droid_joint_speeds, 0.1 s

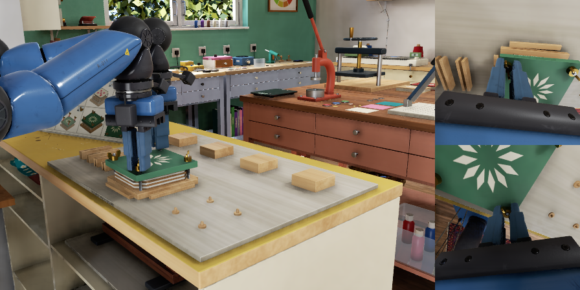R joints -24 9 101 0 -110 168, 452 -54 926, 0 0 -100, 58 -81 0, 14. L joints -19 26 77 0 -103 -168, 563 52 926, 0 -1 -100, -11 -99 0, 14. Torso joints 762. Base. Camera 78 -758 1163, 60 76 -25, 78 -63 -2

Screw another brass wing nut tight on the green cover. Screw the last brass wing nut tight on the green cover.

[0.00, 0.00, 0.00, 0.00, 0.00, 0.00, 0.58, 0.00, 0.00, 0.00, 0.00, 0.00, 0.00, 0.58, 0.000, 0.000, 0.000, 0.00]
